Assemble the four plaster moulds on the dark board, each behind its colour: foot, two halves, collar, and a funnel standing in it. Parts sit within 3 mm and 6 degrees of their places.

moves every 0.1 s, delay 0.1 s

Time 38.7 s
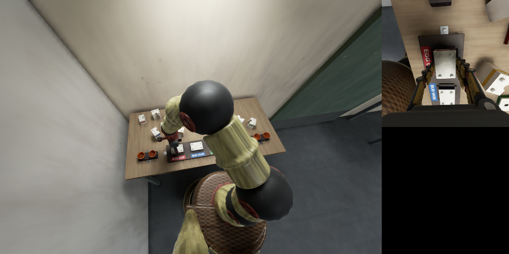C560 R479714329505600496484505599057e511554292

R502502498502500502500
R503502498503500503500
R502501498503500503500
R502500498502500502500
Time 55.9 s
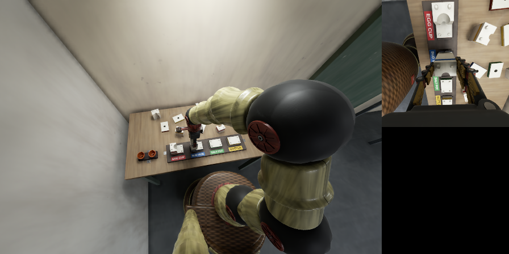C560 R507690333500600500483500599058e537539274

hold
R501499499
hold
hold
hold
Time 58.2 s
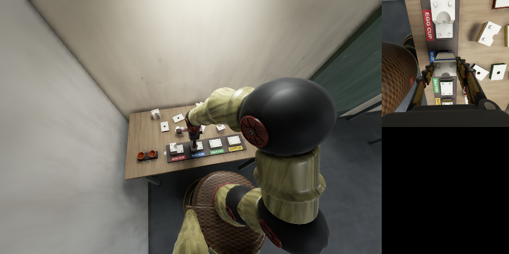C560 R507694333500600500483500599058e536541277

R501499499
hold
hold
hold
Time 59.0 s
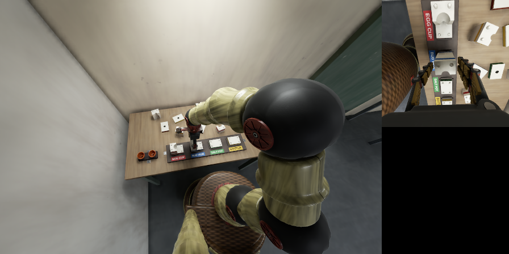C560 R507691333500600500483500599071e537540275

R494455505500495500500
R487461511499491500500
R479471520499486500500
R474479525500482500500
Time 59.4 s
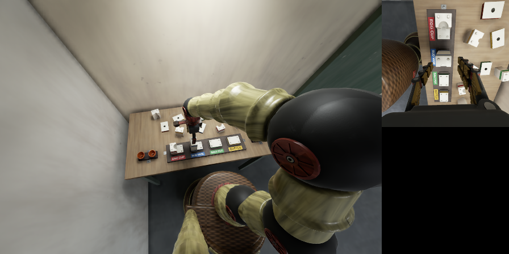C560 R503673337500600500474500597071e540535268

R472487527500480500500
R472492526500480500500
R473496525500481500500
R473498525500481500500
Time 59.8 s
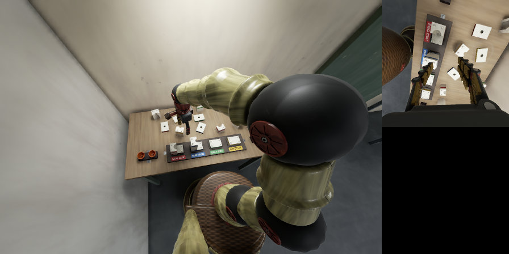C560 R493669347501600500451500587071e535537274

R473501525500480501500
R472503526501480501500
R473504526501481501500
R473505525501481501500
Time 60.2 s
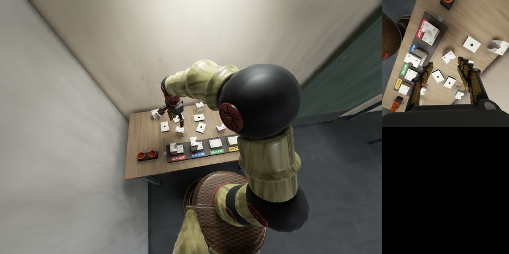C561 R480670360501600500426501567071e525543287

R473506525501480501500
R472507526501480500500
R472507526500481500500
R472508526500481501500
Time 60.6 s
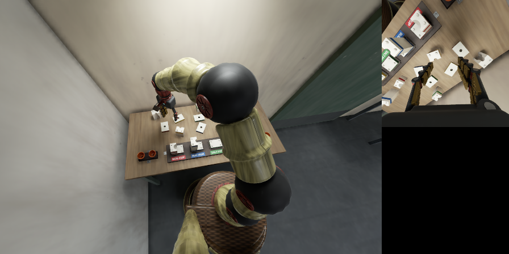C561 R468673371501600500410501543071e517550298

R473508525501480501500
R473509525501480501500
R473509525501481501500
R473511526501481501500
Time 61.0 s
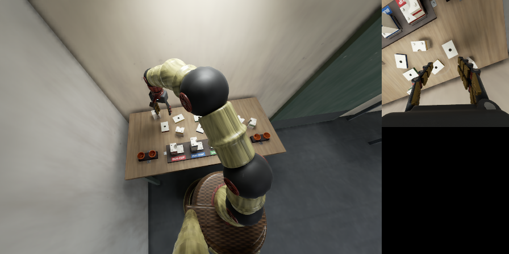C561 R457677381501600500402501518071e511557305

R473512526501481501500
R473514526501480501500
R473517525500480500500
R473520525500481500500
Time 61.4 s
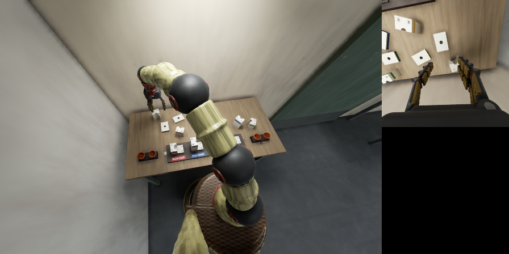C561 R444684394501600500401501486071e500573317

R476524522501484501500
R482525517501487501500
R490520509501492501500
R497513503
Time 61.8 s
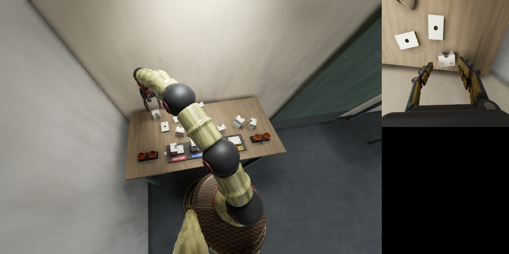C561 R435694402501600499407501465071e494587324

R500505500501499501500
hold
hold
hold
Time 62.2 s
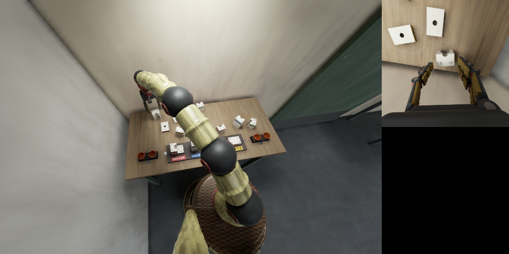C561 R434697403501600500407501463071e493588325

hold
R502498498
hold
R502497498
hold
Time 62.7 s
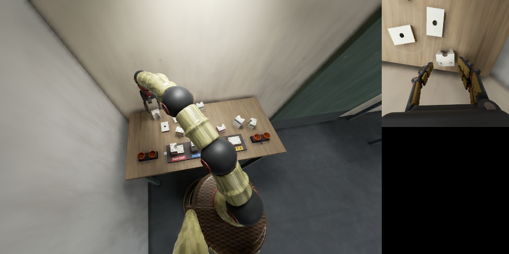C561 R434697403501600500407500463071e493588324

hold
hold
R501504498
R501511498
R501520498
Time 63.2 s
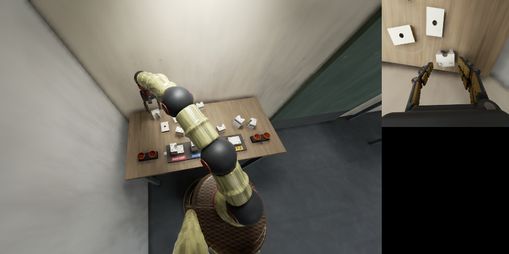C561 R434699403501600500407501463071e493588325

R501523499501501501479
R501519499
R501510499
R501503499
